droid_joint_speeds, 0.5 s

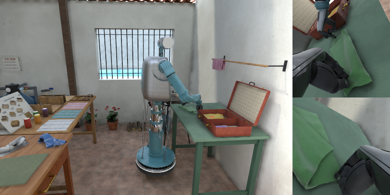R joints 34 25 -63 83 30 -43 15, 456 -68 16, 0 1 -100, 77 64 1, 0, tips 21 44 80, 17 48 125, 7 44 75. L joints 33 53 -74 109 40 -34 6, 343 162 39, 0 0 -100, -57 82 0, 0, tips 14 -36 125, 21 -49 125, 5 -49 125. Torso joints 401. Base. Camera -273 -1755 682, 9 96 -27, 100 -9 0

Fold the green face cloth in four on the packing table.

[0.00, 0.00, 0.00, 0.00, 0.00, 0.00, 0.00, 1.00, 0.000, 0.000, 0.000, -0.001, 0.002, 0.001, 0.000, 0.000, 0.000, 0.01, 0.02, 0.01, 0.04, 0.00, -0.02, 0.01, 0.60, -0.005, 0.089, 0.024, 0.002, -0.077, 0.015, -0.001, -0.063, 0.009, 0.000, 0.000, 0.000, 0.000]
